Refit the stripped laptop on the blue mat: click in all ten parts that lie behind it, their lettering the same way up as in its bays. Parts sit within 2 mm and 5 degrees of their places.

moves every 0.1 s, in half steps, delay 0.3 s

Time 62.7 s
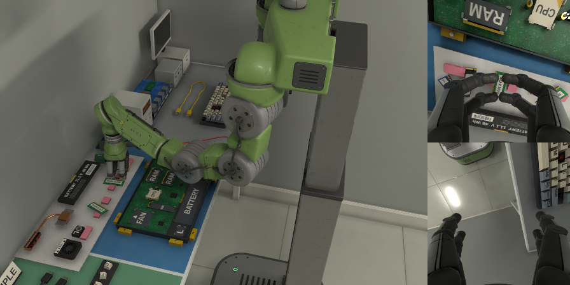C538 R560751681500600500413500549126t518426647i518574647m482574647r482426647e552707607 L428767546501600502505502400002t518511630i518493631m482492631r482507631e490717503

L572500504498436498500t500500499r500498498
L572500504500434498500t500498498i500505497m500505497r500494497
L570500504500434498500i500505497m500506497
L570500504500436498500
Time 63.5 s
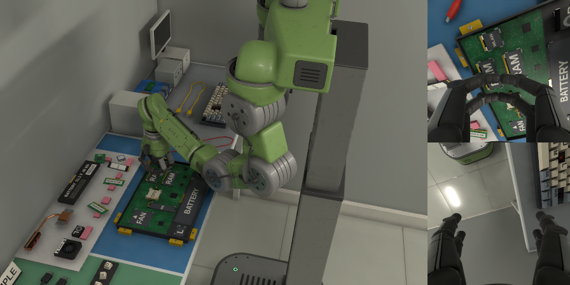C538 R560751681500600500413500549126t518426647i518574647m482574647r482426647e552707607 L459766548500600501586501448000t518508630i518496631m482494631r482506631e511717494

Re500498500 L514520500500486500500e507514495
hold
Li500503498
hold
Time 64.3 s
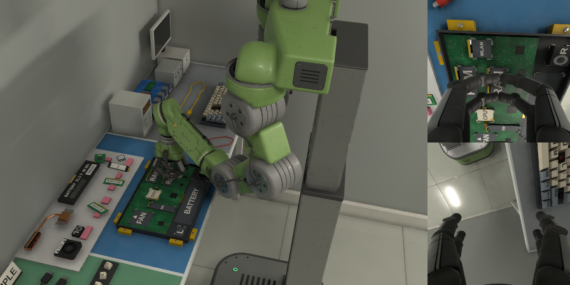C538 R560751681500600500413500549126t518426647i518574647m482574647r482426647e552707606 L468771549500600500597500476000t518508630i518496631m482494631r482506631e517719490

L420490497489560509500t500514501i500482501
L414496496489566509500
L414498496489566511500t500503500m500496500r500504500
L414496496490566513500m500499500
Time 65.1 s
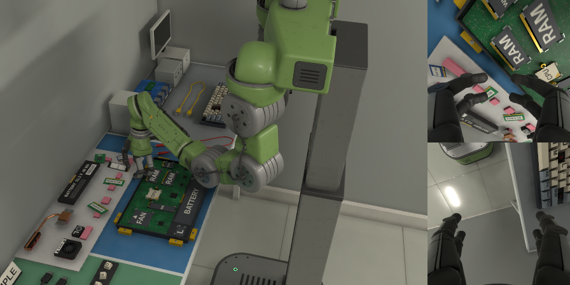C538 R560751681500600500413500549126t518426647i518574647m482574647r482426647e552707606 L437767548486599492551501414035t518526631i518475631m482474631r482526631e503720501

L422502493498560516500
L438510495499548512500
L458518495501532510500
L480514498501516506500
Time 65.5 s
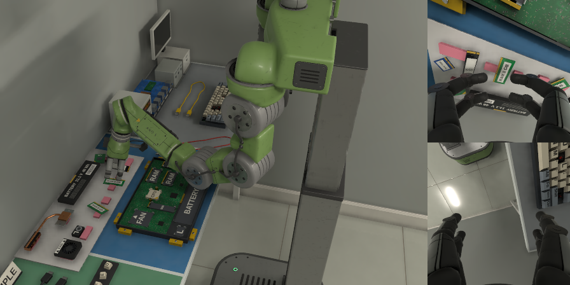C538 R560751681500600500413500549126t518426647i518574647m482574647r482426647e552707606 L418767547473596500503501400034t518525631i518475631m482475631r482525631e497722502

hold
hold
hold
hold
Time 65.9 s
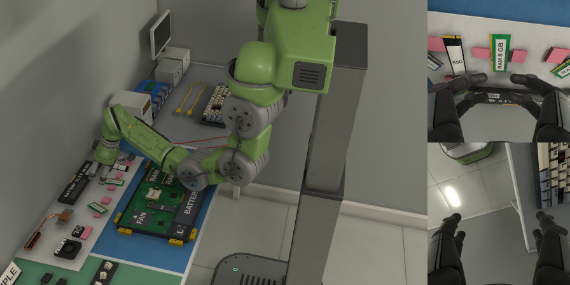C538 R560751681500600500413500549126t518426647i518574647m482574647r482426647e552707606 L410770547469595506483500402034t518525631i518475631m482475631r482525631e493723501

hold
L502512496
L504526496
L504528496
L502520498
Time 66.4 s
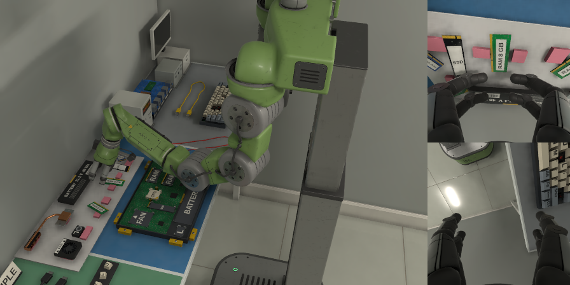C538 R560751681500600500413500549126t518426647i518574647m482574647r482426647e552707606 L410770547469595506483500401034t518525631i518475631m482475631r482525631e494723501

L502510498502502502500
hold
L502502498500500500500
hold
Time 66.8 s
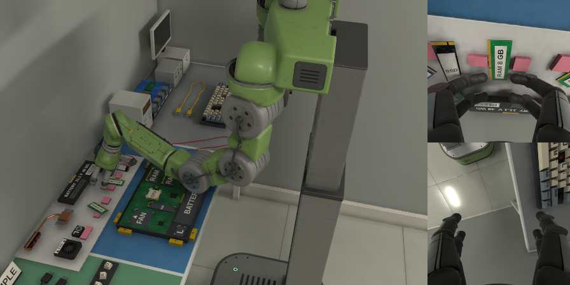C538 R560751681500600500413500549126t518426647i518574647m482574647r482426647e552707606 L411775547469595506483500401034t518525631i518475631m482475631r482525631e494724501

hold
Lt500498500i500503500m500503500r500497500
Lt500496500i500505500m500505500r500495500
L500502498500498500500m500505500r500495500
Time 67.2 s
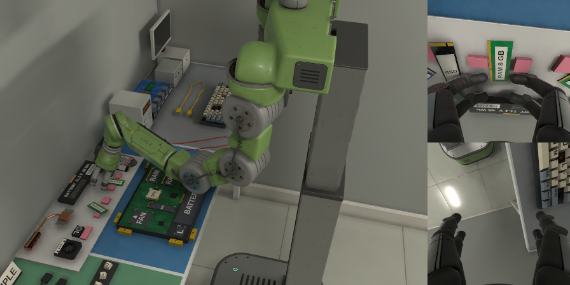C538 R560751681500600500413500549126t518426647i518574647m482574647r482426647e552707606 L411776547468595506482501402034t518525631i518475630m482475631r482525631e495725500

L500502496t500496500i500505500m500505500r500495500
Li500505500m500505500r500495500
Lm500505500r500495500
L502502498t500502500i500500501m500505500r500495500
Lm500505500r500495500
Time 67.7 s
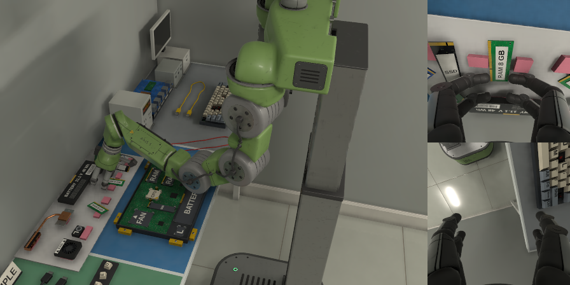C538 R560751681500600500413500549126t518426647i518574647m482574647r482426647e552707606 L411776547468595506483501401026t518521630i518479630m482480631r482520631e495725501

Li500499500m500505500r500495500
Lm500505500r500495500
Lm500505500r500495500
Lm500505500r500495500
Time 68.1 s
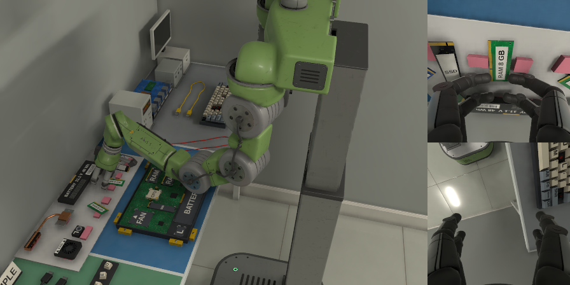C538 R560751681500600500413500549126t518426647i518574647m482574647r482426647e552707606 L411776547468595506483501401025t518521630i518481630m482485631r482514631e495725501

Lm500505500r500495500
Lt500498501i500500501m500501500r500499500
Lt500495500i500504499m500503498r500497498
Lt500493499i500508498m500506496r500494496
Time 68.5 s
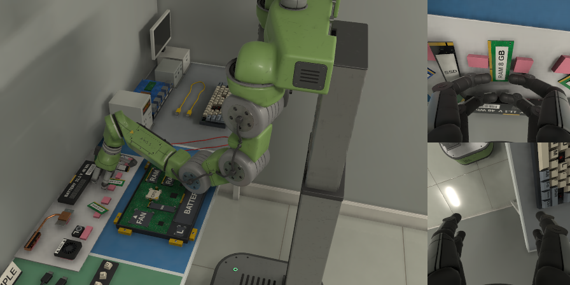C538 R560751681500600500413500549126t518426647i518574647m482574647r482426647e552707606 L411776547468595506483501401025t518522630i518481630m482491631r482509631e495725501

Lt500492498i500510496m500508495r500492495
L502500498
L502486498t500492497i500511495m500508496r500492496
L506470499500496500500
L521452496500484500500t500494497i500509497m500505498r500495498
L539448492500470500500t500496498i500506498m500503499r500497499
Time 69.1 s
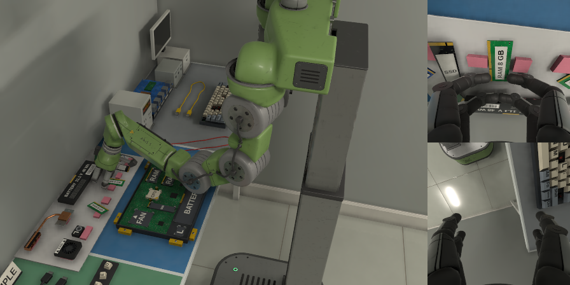C538 R560751681500600500413500549126t518426647i518574647m482574647r482426647e552707606 L411775547468595506483500401023t518520631i518480631m482494630r482506630e495725501

L562464489500454500500t500495497i500507497r500496498
L580482487500440500500m500504497
L586492486498432500500t500494497i500509496m500505497r500495497
L586498486498430498500i500510496m500506496r500494496e532498498
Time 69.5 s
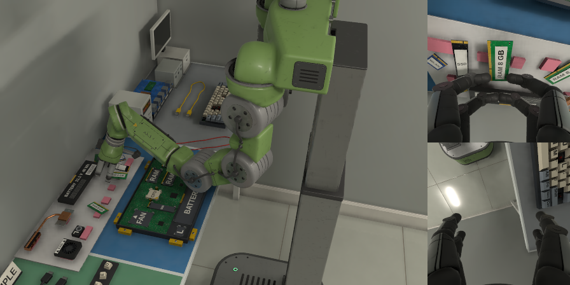C538 R560751681500600500413500549126t518426647i518574647m482574647r482426647e552707606 L415767546468595502495500400023t518519631i518480631m482494630r482506630e497723501

L586500486500430498500t500493496m500507496r500493496e528496497
L586500486500430500500t500492496i500511495m500508496r500492496
L586500486498432498500
L586502484498432498500
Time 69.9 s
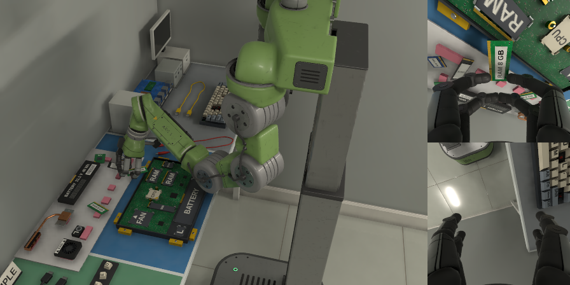C538 R560751681500600500413500549126t518426647i518574647m482574647r482426647e552707606 L433765543470595487542500409023t518519631i518480631m482494630r482506630e506723499

L584504483500432498500
L578510485500438498500
L558520488500454498500
Re500502500 L535528492500470498500e507486495
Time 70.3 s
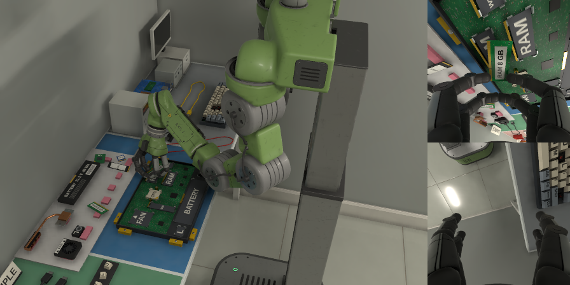C538 R560751681500600500413500549126t518426647i518574647m482574647r482426647e552706606 L452765540481595474581500442023t518519631i518480631m482494630r482506630e512719497

L517522496t500493496i500510495m500506496r500494496
L504508498500496500500t500495498i500507497m500504498r500496498
L500500498t500496498i500506497m500503498r500497498
Li500507497
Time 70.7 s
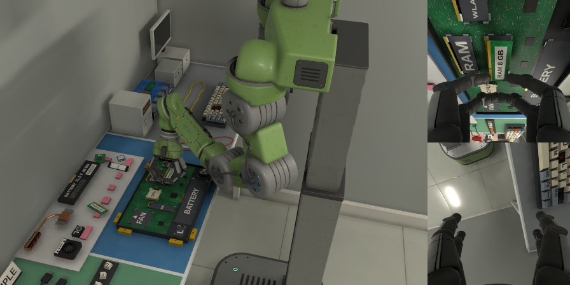C538 R560751681500600500413500549126t518426647i518574647m482574647r482426647e552706606 L465769538492595469596500474023t518519631i518480631m482494630r482506630e515715494

hold
hold
L500504498
L498510500
L498510500
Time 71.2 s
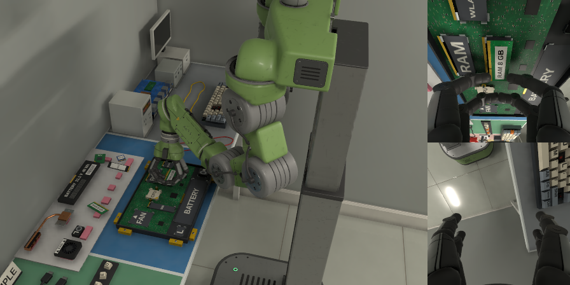C538 R560751681500600500413500549126t518426647i518574647m482574647r482426647e552706606 L466770538492595469597500475023t518519631i518480631m482494630r482506630e515715494

L500510500
hold
hold
Lt500495497m500504497r500496497
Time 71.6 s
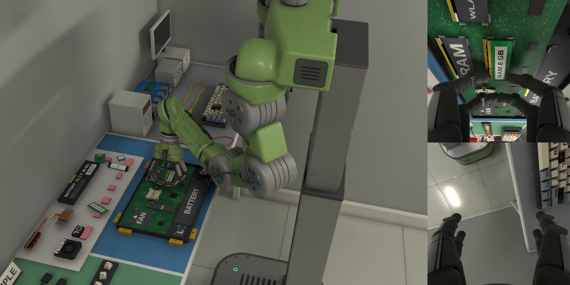C538 R560751681500600500413500549126t518426647i518574647m482574647r482426647e552706606 L465772538492595469597500475023t518519631i518480631m482494630r482506630e515715495

Lt500494497i500508497m500505497r500495497
Lt500495498i500506498m500504498r500496498
Lt500498499i500502499m500501499r500499499
Lt500501500i500499500m500499500r500501500
Lt500502500m500498500r500502500
Lt500503500i500498500m500498500r500502500
Lt500503500i500496500m500497500r500503500
Lt500505499i500493500m500493500r500507500
Lt500508500i500486500m500483500r500517500
